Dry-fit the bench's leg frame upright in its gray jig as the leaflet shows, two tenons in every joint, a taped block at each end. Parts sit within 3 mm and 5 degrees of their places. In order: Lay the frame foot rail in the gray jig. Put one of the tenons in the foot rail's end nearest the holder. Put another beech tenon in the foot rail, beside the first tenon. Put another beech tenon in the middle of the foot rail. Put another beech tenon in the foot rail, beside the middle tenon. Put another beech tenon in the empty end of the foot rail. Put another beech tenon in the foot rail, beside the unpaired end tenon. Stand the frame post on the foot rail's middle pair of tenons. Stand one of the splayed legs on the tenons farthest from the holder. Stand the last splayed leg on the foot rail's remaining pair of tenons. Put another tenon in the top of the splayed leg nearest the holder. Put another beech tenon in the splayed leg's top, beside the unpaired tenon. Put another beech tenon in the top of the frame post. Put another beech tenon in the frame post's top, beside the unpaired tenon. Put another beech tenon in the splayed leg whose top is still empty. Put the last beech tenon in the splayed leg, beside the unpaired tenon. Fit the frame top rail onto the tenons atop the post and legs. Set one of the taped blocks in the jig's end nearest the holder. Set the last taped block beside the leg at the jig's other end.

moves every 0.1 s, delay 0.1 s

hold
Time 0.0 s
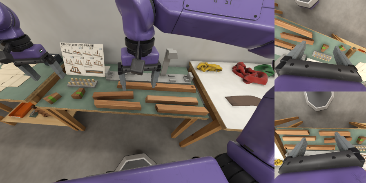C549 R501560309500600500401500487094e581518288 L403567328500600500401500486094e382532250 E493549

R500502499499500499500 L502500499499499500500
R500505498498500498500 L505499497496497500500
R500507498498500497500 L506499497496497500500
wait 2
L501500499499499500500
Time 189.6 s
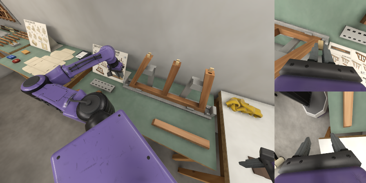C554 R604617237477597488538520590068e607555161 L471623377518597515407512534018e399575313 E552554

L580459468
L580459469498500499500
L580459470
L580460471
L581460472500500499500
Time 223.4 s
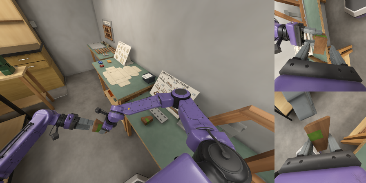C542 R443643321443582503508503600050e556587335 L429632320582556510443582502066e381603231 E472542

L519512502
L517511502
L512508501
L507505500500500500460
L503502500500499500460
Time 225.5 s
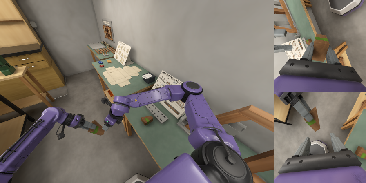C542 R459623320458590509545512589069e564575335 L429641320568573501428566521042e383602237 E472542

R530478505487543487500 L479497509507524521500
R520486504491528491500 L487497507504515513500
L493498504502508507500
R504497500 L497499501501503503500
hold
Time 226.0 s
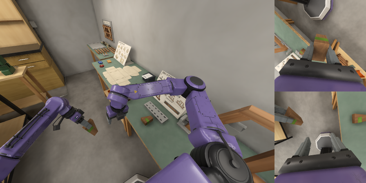C542 R470615321479597510585514550069e563568335 L420640323544589491423543548042e385596245 E472542

hold
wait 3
L500499500
hold
L501499500
hold
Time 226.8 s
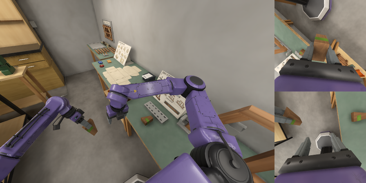C542 R470615321480597510586513549069e563567335 L420640323543590491423542548042e386596245 E472542

hold
B500500498
B500500493
B500500485
B500500476
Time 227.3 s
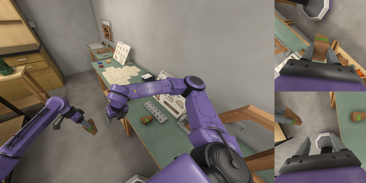C542 R470615321480597510586513549069e562568335 L421640323544590491423542548042e386596244 E472542

B500500467
R502500501 B500500460
R502500501500501500500 L501499501 B500500453
B500500447
B500500440
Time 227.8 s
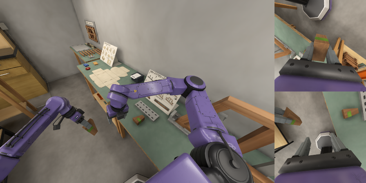C542 R470615321480597510587513548069e561567336 L421640323544590491423542548042e385596243 E472542

B500500434
L502499500500501500500 B500500429
B500500425
B500500421
B500500417
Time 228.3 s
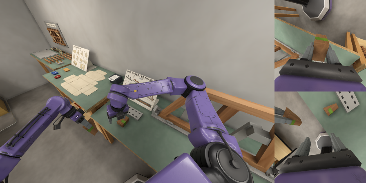C542 R470615321480598510587513548069e560567336 L421640323544590491424542549042e385596242 E472542

B500500415
B500500414
B500500413
B500500413
B500500413
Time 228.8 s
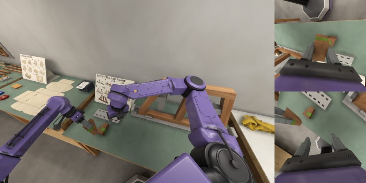C542 R470615321480598510587513548069e559567336 L421640323543590491424542549042e385596242 E472542

B500500415
B500500418
B500500421
B500500425
B500500429
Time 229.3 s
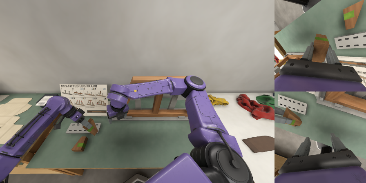C542 R470615321480597510587513548069e560568336 L421640323543590491424542549042e385596242 E472542

B500500435
B500500441
B500500447
L499500499 B500500454
B500500462
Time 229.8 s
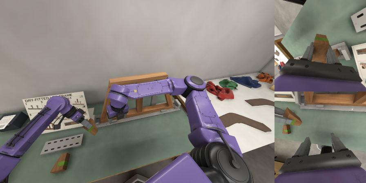C542 R470615321480597510587513548069e561568336 L421640323543590491424542549042e385596243 E472542

B500500470
R499500499 L499499499 B500500477
B500500485
R498500499 L499499499500499500500
hold
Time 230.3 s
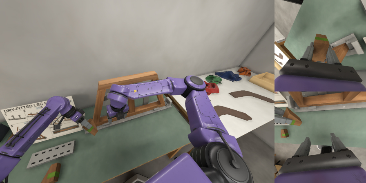C542 R470615321480597510587513548069e562567335 L421640323543590491424542549042e386596245 E472542

R499499499
hold
hold
L500499500
hold
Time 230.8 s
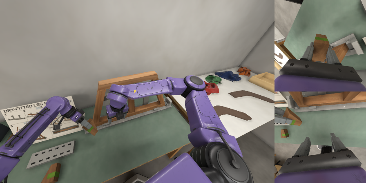C542 R470615321480597510587513548069e563567335 L421640323543590491423542548042e386596245 E472542

R500500500
hold
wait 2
R506497502498508498500 L497499503501504503500
R513494505495517496500 L494498506503509507500
R525492510491530493500 L490498512505517512500
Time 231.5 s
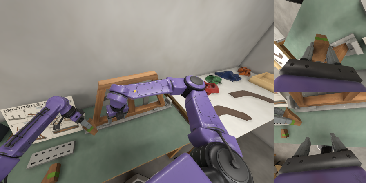C542 R470615321480598510587513547069e563567335 L420640323543590491423542549042e386596245 E472542

R535491515487541491500 L486498518507524515500
R544493520484550490500 L483499523509528518500e517493523
R549497524482554490500 L482501528510530518500e520497523
R552504527482555490500 L481505531511531518500e521501522
R553511528482553491500 L480510533511530517500e522505520
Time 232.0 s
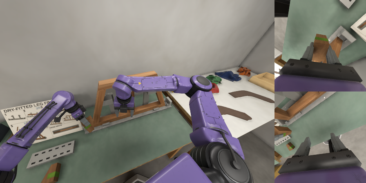C542 R483612327494600500600506495069e570567333 L415640330522597490435523573042e391593253 E472542

R550516528483548492500 L479518533510527515500
R544519525485540493500 L480523533509523512500
R531516518490528495500 L482525529507516508500
R519511511494517497500 L485525524505510505500
L487522518
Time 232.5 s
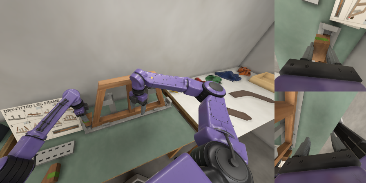C542 R501617337497598480578490439069e583572328 L407646342502600497462503593042e399594260 E472542

L490519514
L493513510
hold
hold
hold
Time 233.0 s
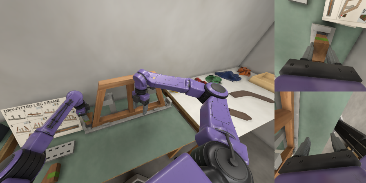C542 R503619339497598478574487433069e585573328 L404653348500600500466500594042e405595264 E472542

hold
hold
hold
L499506498
L497512497
L497518497
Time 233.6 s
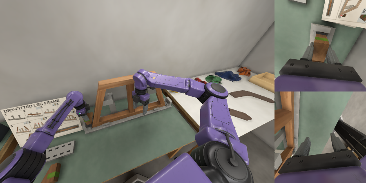C542 R503619339497598478574487433069e585573328 L403654348499600500466500594042e405595264 E472542

L498519498
L499515499
hold
hold
hold
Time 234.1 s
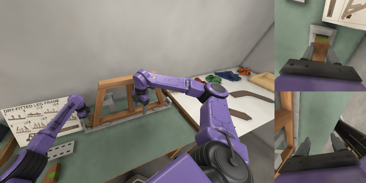C542 R503619339497598478574487433069e585573328 L402660347499600500466500594042e406597264 E472542

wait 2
L500502500
L499504499
L499506499e502506499
L499507499
L499507499
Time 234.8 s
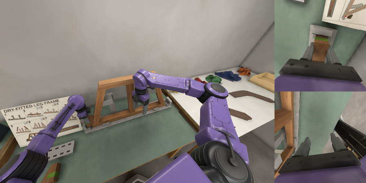C542 R503619339497598478574487433069e585573328 L402661347500600500466500594042e406597264 E472542

L499507499
L498507500
L498507499
L499506499500500499500
L500505500
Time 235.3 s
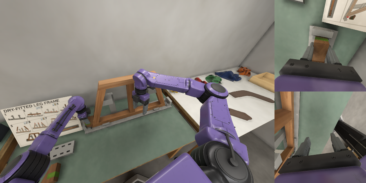C542 R503619339497598478574487433069e585572328 L402664347499600500466500594042e407599264 E472542

hold
hold
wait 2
L500500501500500500500
hold
hold
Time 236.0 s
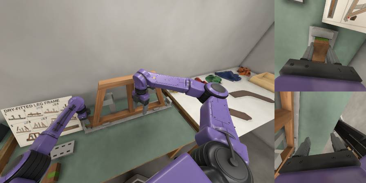C542 R503618339497598479574488433069e585572328 L401665347500600500466500594042e407599265 E472542

hold
L500500500
hold
hold
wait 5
L500499500500500500520
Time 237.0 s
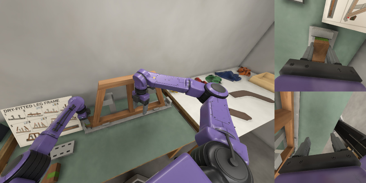C542 R503618339497598478574487433069e585572328 L401665347500600500466500594042e407599264 E472542

L500500500
hold
hold
hold
L500493500
L501481499
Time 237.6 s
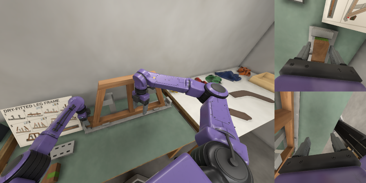C542 R503618339497598478574487433069e585572328 L401665347500600500466500594062e407599264 E472542

L501471496501499500500
L502467491502499500500
L503473477503496501500e464503471
L503483460505493502500e453510454
L500494442507489502503e446515436
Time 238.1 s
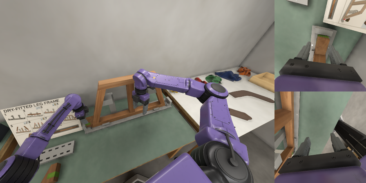C542 R503619339497598478574487434069e585572328 L402655344499600502464497593062e400597260 E472542

L492503428509483502500e444514421
L482509420510476501500e449509412
L470513418509469499500e457502409
L459514420507463497504e466494411
L450514424504458494500e475487416
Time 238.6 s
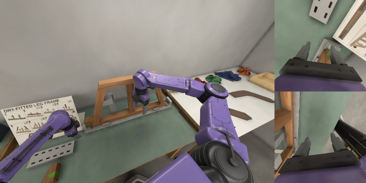C542 R503619339497598478574487434069e585573328 L396656317494599514440485578069e380602231 E472542

L444513427501452492500e482481424
L443514427497446491500e489479433
L448517427494442490500
L460525427491442490500
L474531435490449492500
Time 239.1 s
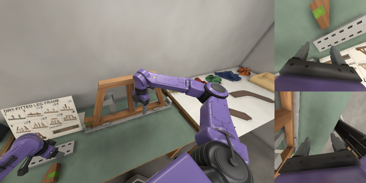C542 R503619339497598478574487433069e585573328 L376662289495599510403493523069e373595202 E472542

L486535453491464494500
L494532472494479497500
L498522487
hold
hold
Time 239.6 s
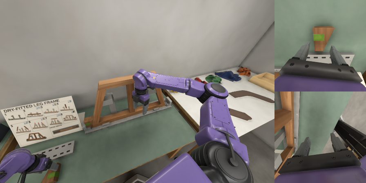C542 R503619339497598478574487433069e585573328 L371673274500600500401500484069e373592194 E472542

hold
hold
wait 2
L501510500
L501519500
L501528499500501499500e503514504
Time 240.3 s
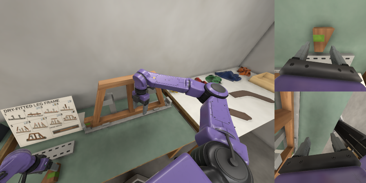C542 R503619339497598478574487433069e585572328 L371674273500600500401500484069e373593194 E472542

L500529499
L500522499
L500512500500500500460
L500504500500500501460
L500501500500500501460
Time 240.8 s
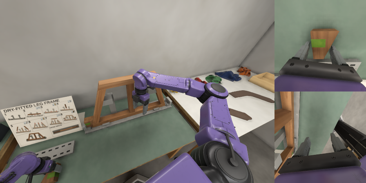C542 R503618339497598478574487433069e585572328 L372683273501600500401501484061e374597195 E472542

L500501500500500500490
L500499500500500500490
L500488500500500500490
L501475500500499500500
R497498496500499500500 L503461499499498499500
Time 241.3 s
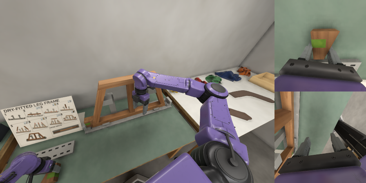C542 R503618339497598478574487433069e585572328 L372683273500600500401500484050e374597195 E472542

R492495490500497501500 L510455498497494497500
R478490476500492504500 L524458497492486493500
R462487463501486506500 L540466496487476487500
R448487450501482509500 L555474498482467481500e499505520
R439490443502479511500 L565478502478461476500e500510524
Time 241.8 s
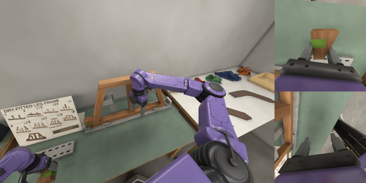C542 R498616333496598478578490438069e582572329 L377668273506600495404505472050e373592195 E472542

R434493439502477514500 L572478506476457472500
R432497437503476516497 L577474509475455468500
R432498435503475519500e446515512 L581467511474453466500
R433499433504474522500 L583460512473453463500
R437498432505474524500 L584451511473454462500e501503495
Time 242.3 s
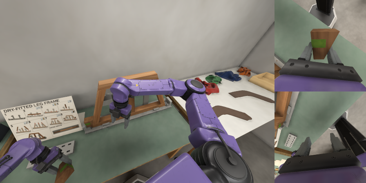C542 R473614311486597480593506465066e563573335 L404660274548586482439518423050e373594202 E472542

R442498433505475525500 L581446508474457462500
R450501439505478523500 L571447503477464466500
R459507447505482520500 L558453499481472472500
R469515461503488514500 L539467498487482481500
R478520475 L522481499493490489500
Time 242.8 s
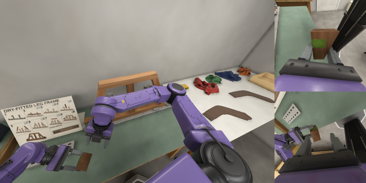C542 R452614287465591478594535497066e545579336 L434641277586550497494504400050e373594198 E472542

R487517488
R493511495
L501499500
hold
hold
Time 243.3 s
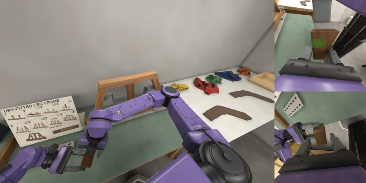C542 R446619280460589477591541502066e539583335 L439637277591542502503498400050e373593196 E472542

hold
hold
R496509498501500500500
R493517496
R489525494
R489526493
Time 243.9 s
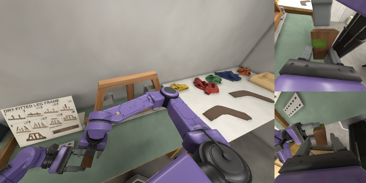C542 R445622280460589478591542502066e538584334 L439637277591542502503498400050e373593196 E472542

R491520495
R496511497500500500460
R498504499501501500460
R500501499500500500460
R500500500500500500490
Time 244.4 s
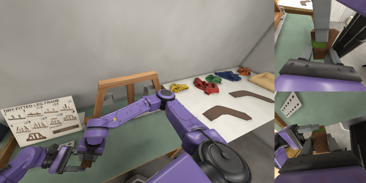C542 R442628278460589478591541503043e535587333 L439637277591542502503498400050e373593196 E472542

R500500500500500500490 L501500500499500500519
R500500500500500500490
L500500500500500500500
L500500500
L498499500
L488494499
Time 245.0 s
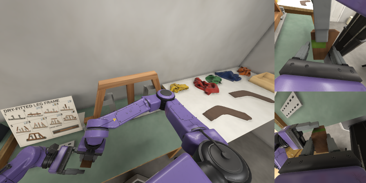C542 R442629278460589478591541502043e535587333 L439637277591542502503498400069e373593196 E472542

L478489499
R502500502500501500500 L471487499
R505500506500502500500 L472487499
R517501519500505499500 L480491500
R531502534499509498500 L489495500
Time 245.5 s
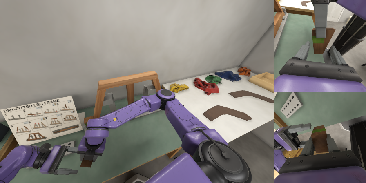C542 R442629278460589478591541502043e536587334 L432633277591542502503498400069e373590194 E472542

R547503548499513497500
R559504556498516496500
R566504559498517496500
R570504560498518495500
R572504559498518495500
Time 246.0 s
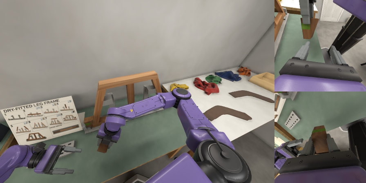C542 R459630295460590483591538486043e559586335 L429632276591542502503498400069e372589194 E472542

R574504558498518494500
R575504557498517494500
R575504556498517494500
R575504556498517494500
R576504556498517494500
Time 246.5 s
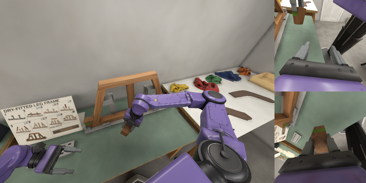C542 R487632318463592490588531464043e591582324 L429632276591542502503498400069e372589194 E472542

R576504556498517494500
R577505555498517493500
R577505555498518493500
R577505556498518492500
R576506557498518492500
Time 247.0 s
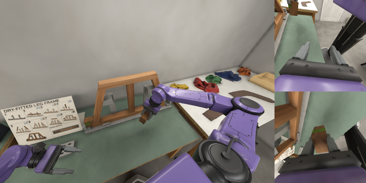C542 R515634340469595495580524444043e609577308 L429632276591542502503498400069e372590194 E472542

R575507558498518492500
R574507559498519491500
R573508561498520491500
R571509563498520490500
R568512566498521489500
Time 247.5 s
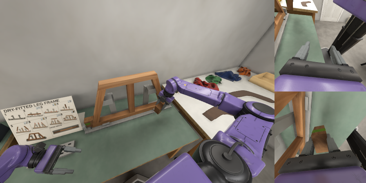C542 R544636362478598499565514426043e613576302 L429632276591542502503498400069e372590194 E472542

R561515570499521488500
R552518573499521487500e469512538 Le500500501
R537521572500519488500
R522525566500517489500
R509527553500512492500
